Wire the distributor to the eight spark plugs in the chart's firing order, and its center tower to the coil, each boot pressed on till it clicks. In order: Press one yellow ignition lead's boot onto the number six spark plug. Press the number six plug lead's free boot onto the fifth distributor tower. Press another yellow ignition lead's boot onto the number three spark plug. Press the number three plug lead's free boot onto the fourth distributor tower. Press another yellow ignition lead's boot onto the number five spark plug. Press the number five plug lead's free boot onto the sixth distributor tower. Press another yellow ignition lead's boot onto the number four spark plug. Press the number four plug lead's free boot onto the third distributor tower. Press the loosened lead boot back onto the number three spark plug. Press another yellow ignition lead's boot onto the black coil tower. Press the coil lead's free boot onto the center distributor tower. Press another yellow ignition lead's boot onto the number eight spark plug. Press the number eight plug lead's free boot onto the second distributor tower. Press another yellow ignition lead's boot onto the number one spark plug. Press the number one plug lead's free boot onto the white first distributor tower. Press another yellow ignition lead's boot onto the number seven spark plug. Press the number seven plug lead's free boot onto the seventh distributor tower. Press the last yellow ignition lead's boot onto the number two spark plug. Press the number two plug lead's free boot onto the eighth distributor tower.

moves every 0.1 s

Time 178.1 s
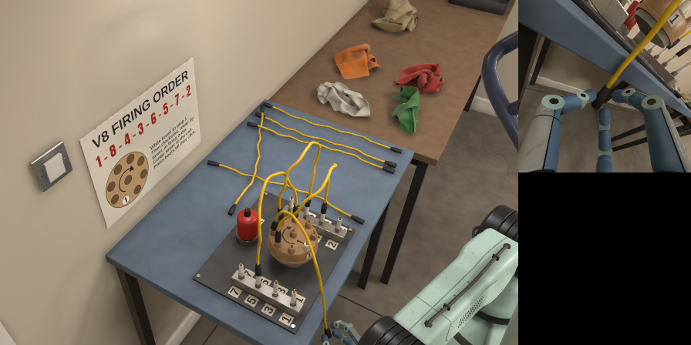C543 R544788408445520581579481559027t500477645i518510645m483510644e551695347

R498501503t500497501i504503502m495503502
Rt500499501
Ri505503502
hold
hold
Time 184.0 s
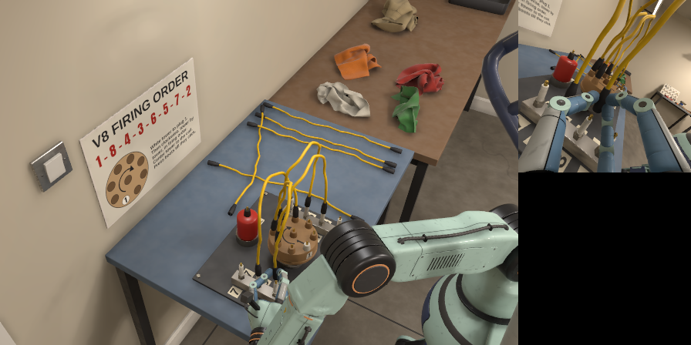C543 R507740419522496598598499478008t500483647i509505644m496507641e537670378

R500507498506500509500
R500506499506500508500
R501506500504500505500
R501504501
R501504502
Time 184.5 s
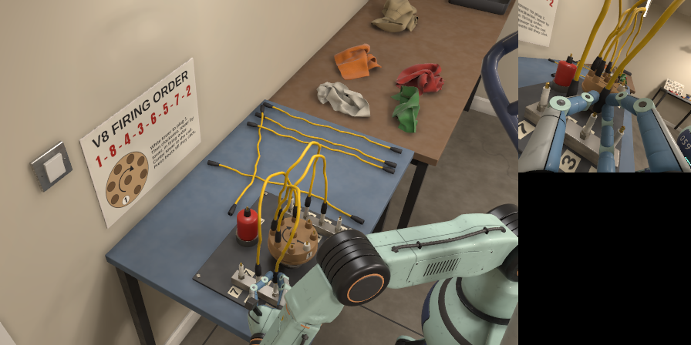C543 R507743419522491597597510479008t500483647i509505644m496507641e536676378

R502504503
R502503503t499529482m510478485
R501502502
R500503501
R500504500
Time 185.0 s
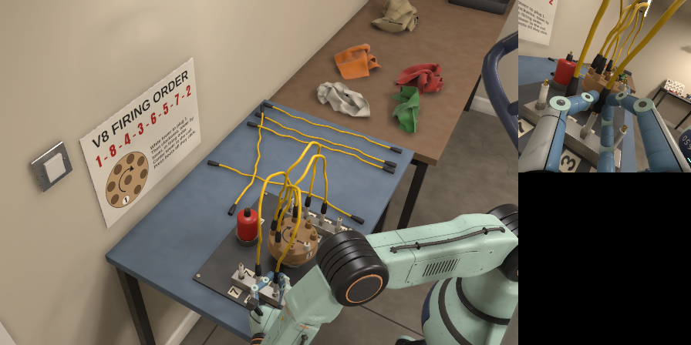C543 R508745420522491597597510479008t500482647i509505644m497507641e536677378

R500506500
R500508500
R500511499
R500512499
R500509500i492485493m507479486
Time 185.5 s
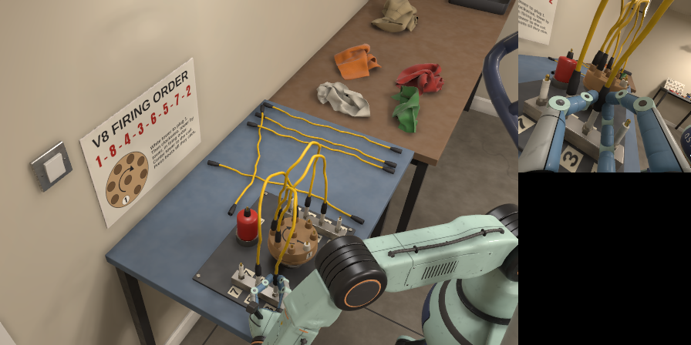C543 R508747420522490597597510479009t500481647i511503644m499506641e535680378

Rt500528484i475488480m513487486
R500505500
R500503500
R500503500
hold
hold
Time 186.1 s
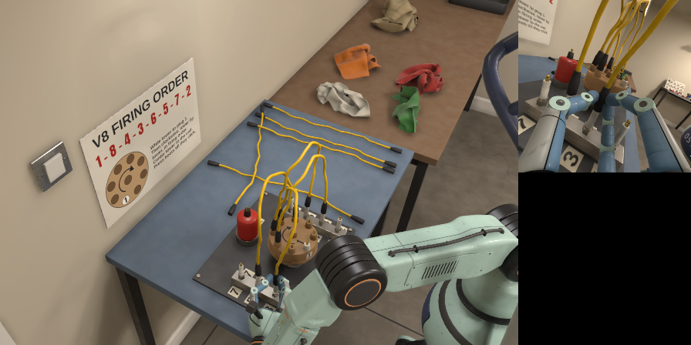C543 R508747419522491597597510479008t500482647i509505643m498507641e535680378

R500500500
R500497500
hold
R501498500i478485482
hold
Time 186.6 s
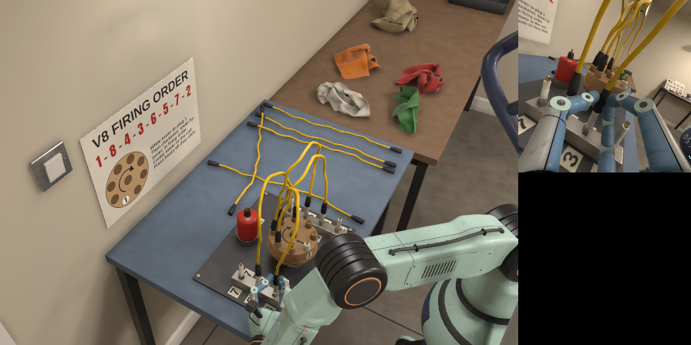C543 R508747420522491597597509479008t500483646i507506643m497508641e535679378

R501499500
hold
Rt500526485i479484483
Rt500520489i484487487m512489490
R501501500t500507497i494495496m504496497
R501502500t500499500i501501500m499501500
Rt500497500i502502500m497502500
Rt500496500i503503500m495503501
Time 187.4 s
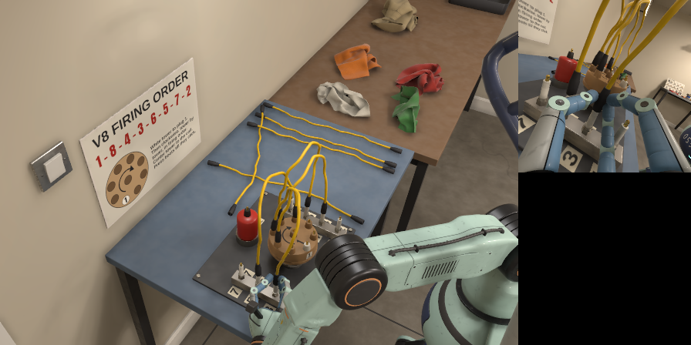C543 R508747419522491597597509479012t500480647i509507643m496509641e535679378

R500501501t500484499i517509502m481508504
Rt500481499i519510503m478508505
R500500499t500488500i517508503m480506504
R499500496i510504501m488503502
R498500491499500501500m493502501
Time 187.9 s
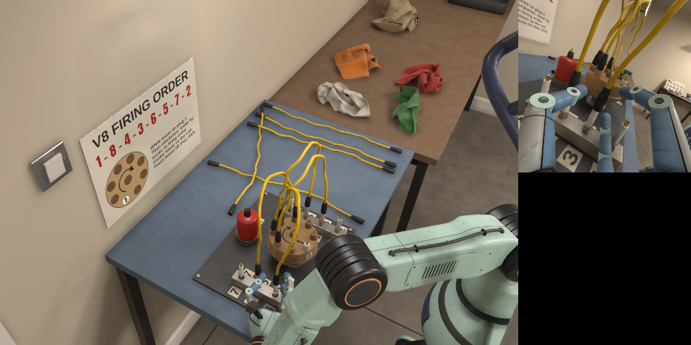C543 R508747419522491597597509479052t500463647i528517646m473517646e535680378

R497500486498500502500t500501500
R495498476496500505500
R493496466493500508500
R491492458488500513500
R490488455484501517500
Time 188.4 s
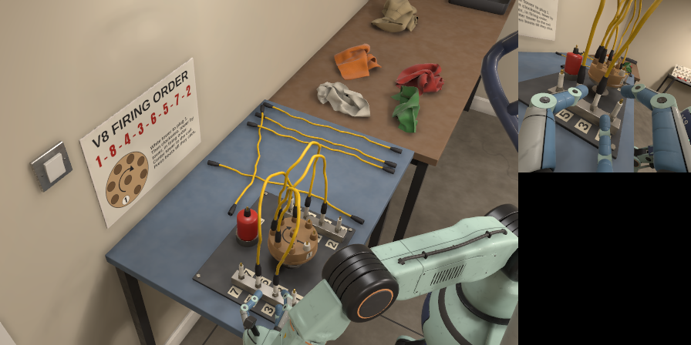C543 R504746404522506597595520477055t500464647i531517646m469518646e539676370

R489482457481502520500
R489476460479504522500
R490470463479506523500
R490465468479507522500
R491461473479508521500
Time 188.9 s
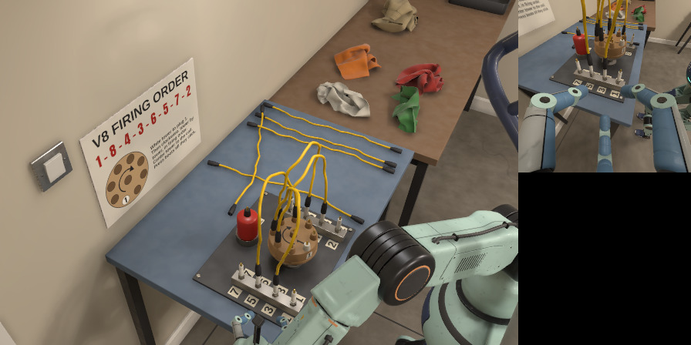C543 R498733382518549585578545457056t500464647i531517646m469518646e548654367

R492457477479510522500
R493454482479512521500
R493452487479513520500
R494451491480514519500
R496449494480514519500
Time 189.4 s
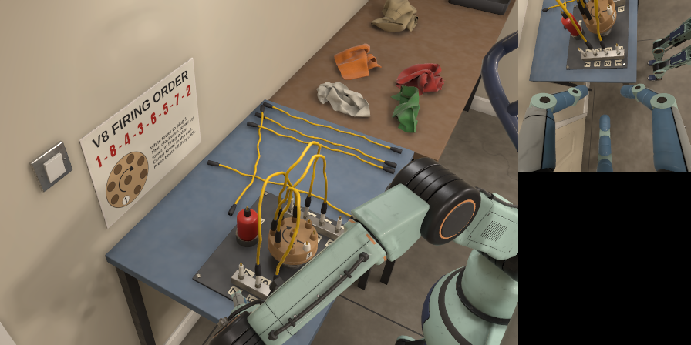C543 R494709372507582557545548425056t500464647i531517646m469518646e560630378

R496448498480515519500
R498447502480517517500
R499447506480518516500
R501447509481518516500
R503448513482519516500
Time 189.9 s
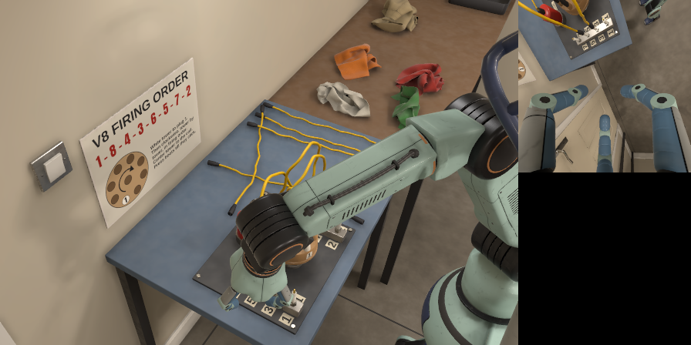C543 R492680372488596524503524403056t500464647i531517646m469518646e578612393

R505449518482520515500
R507452523482521513500
R509455527483522513500
R512460532484523512500
R516466537484523510500
